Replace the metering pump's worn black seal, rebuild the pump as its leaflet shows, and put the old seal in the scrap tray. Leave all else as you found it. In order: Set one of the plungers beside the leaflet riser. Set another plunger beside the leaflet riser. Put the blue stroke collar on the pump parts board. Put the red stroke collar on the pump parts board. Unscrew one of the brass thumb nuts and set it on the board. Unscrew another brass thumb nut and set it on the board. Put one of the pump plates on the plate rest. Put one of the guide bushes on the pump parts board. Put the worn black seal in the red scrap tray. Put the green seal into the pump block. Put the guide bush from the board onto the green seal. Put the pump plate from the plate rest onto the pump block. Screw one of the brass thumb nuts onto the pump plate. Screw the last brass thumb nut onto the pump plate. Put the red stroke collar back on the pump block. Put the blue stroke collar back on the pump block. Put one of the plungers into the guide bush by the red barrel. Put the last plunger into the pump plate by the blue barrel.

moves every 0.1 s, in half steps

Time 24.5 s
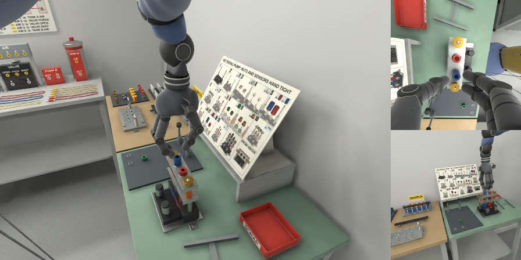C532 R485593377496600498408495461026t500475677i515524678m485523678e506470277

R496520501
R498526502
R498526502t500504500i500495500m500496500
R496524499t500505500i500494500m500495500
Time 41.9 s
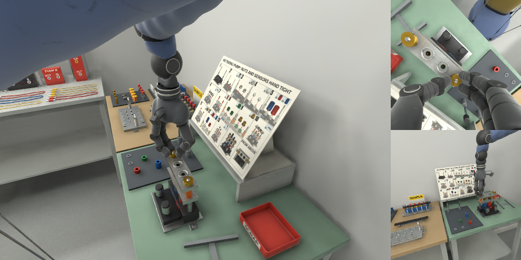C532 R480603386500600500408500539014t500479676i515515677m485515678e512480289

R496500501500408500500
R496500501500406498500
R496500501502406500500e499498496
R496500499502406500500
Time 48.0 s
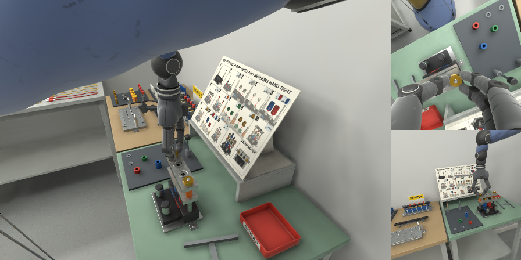C532 R480603386500600500512500599020t500475677i515517678m485517678e514487288

R496498499500492500500i500495500
R496498499500458500500t500501500i500499500m500499500
R498498500500426498500t500506498i500496498m500495498e498494498
R498498500500412498500t500510497i500493497m500492498
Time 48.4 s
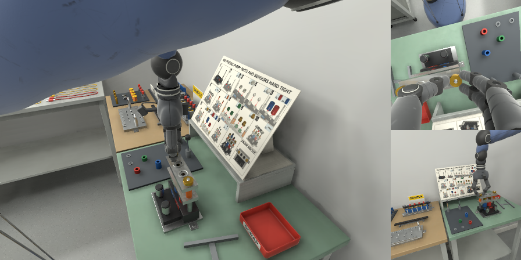C532 R480603386500600500482500598019t500476677i515517679m485517678e514486288

R496496499500410500500t500512496i500489496m500491497e499496496
R498496500500410500500t500513495i500489495m500491497
R498498500502408500500i500489495e497494495
R496496501502408500500
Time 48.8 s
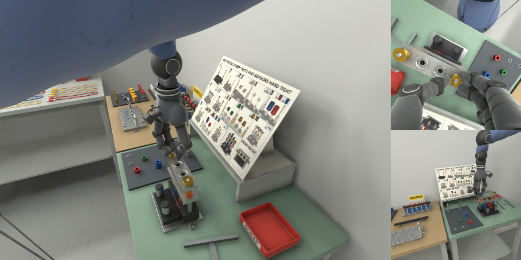C532 R480603386500600500422500563015t500478676i515516678m485516678e513485288

R496496501500408498500
R498496502500408498500i500489496e498496500
R496496501500408500500
R496496501500408500500e499494496
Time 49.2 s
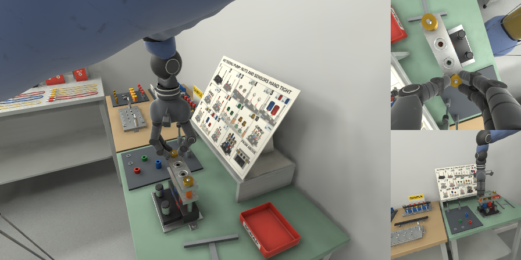C532 R480603386500600500400500497016t500477676i515515678m485515678e512483289

R498498502502410500500
R496496501502410500500e497492495
R496496499500408500500
R496498501500408498500
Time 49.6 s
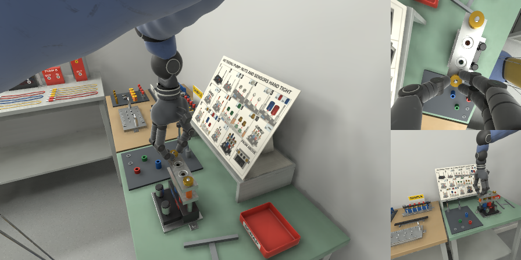C532 R480603386500600500426500433015t500477676i515515678m485515678e512481289

R496498501502408498500e499498496
R496496501502408500500
R496496501500408500500e498496498
R496498501500408500500
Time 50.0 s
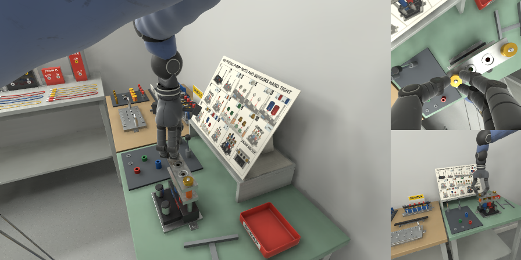C532 R480603386500600500487500401015t500478676i515515678m485515678e511479289

R496498501500410500500e498494498
R496498501502410500500
R496498501502408498500e496492497
R496498499502408498500
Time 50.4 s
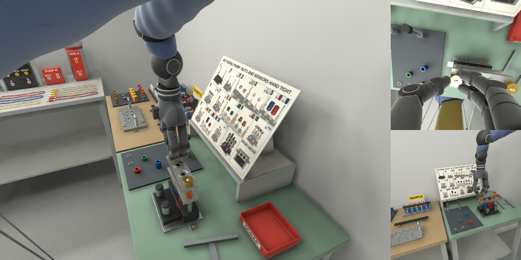C532 R480603386500600500554500416015t500478676i515515678m485515678e510476290

R496498499500408500500
R496498499500408500500e498496498
R496498501502410500500
R496498499502410500500t500508497i500492497m500493497e496494497
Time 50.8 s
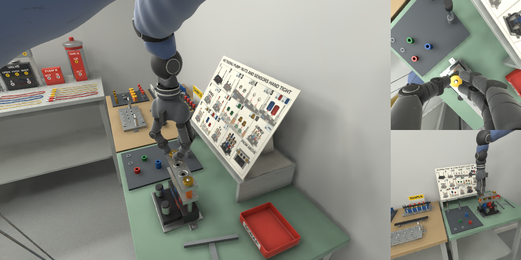C532 R480603386500600500596500471015t500478676i515515678m485516678e509475290

R496498499500410500500t500502499i500498499m500498499
R496498501500418498500t500499500i500501500m500501500
R496498501500452500500t500498500i500502500m500502500
Rt500497500i500503500m500503500
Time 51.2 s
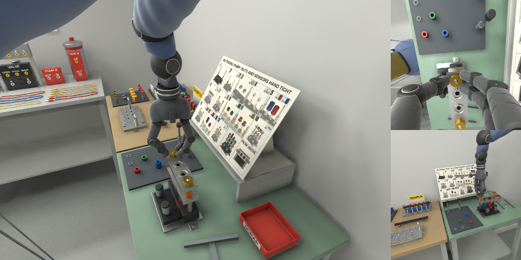C532 R480603386500600500597500526019t500476676i515517678m485517678e509473291

Rt500496500i500504500m500504500
Rt500497500
Rt500501500m500503500
Ri500504500m500504500
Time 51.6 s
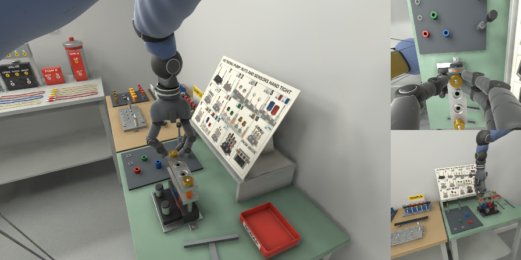C532 R480603386500600500597501526026t500473676i515521678m485521678e509473291

R498494500500524500500t500501500i500504500m500504500e501504492
R498492500500560500500
R496492499500582500500e504508490
R496496499500590500500e503508494
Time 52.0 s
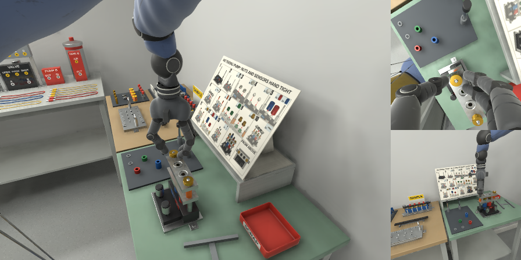C532 R480602386499600500598501479028t500474676i515525678m485525678e509474290

R498496500498592500500
R498496500498592500500
R498496502500592500500e505514493
R496498499500590500500
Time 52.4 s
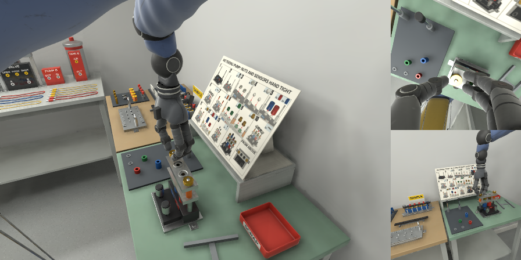C532 R480602386500600500560501420029t500474676i515525678m485525678e510476289

R496498499498590500500
R496498499498592500500e505512497
R498498502500592500500
R498496502500590500500e503510494
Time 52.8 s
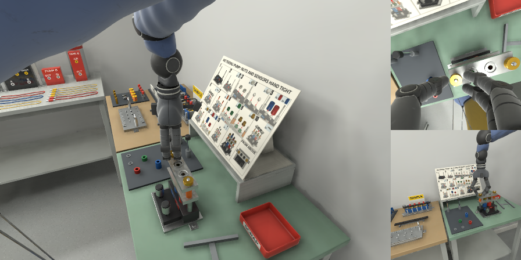C532 R480602386500600500494500400029t500474676i515525678m485525678e511478289

R496496499498590500500
R496496501498592500500
R496498501500592500500e505514495
R498500500500592500500
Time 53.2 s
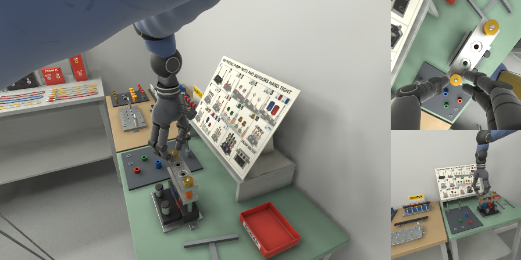C532 R480602386500600500431500428029t500474676i515525678m485525678e511480289

R498498500498592500500
R496498499498590500500e505512497
R496496499500590500500
R496496499500592500500e503510494
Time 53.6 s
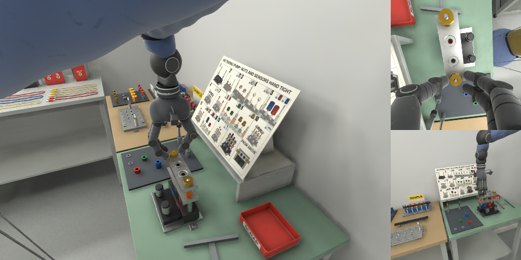C532 R480602386500600500401500490029t500474676i515525678m485525678e512482288

R498498500498592500500
R498498502498592500500e504510499
R496498501500592500500
R496496499500590500500e504512490
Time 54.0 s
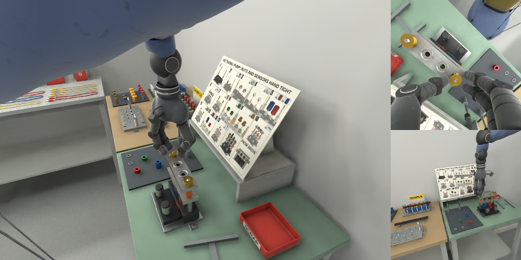C532 R480602386500600500418500557029t500474676i515525678m485525678e513484289

R498498500500590502500
R498500500500592500500e505514495
R498502500498592500500i500498500
R496500501498590500500t500504501i500494500m500495500e505512497
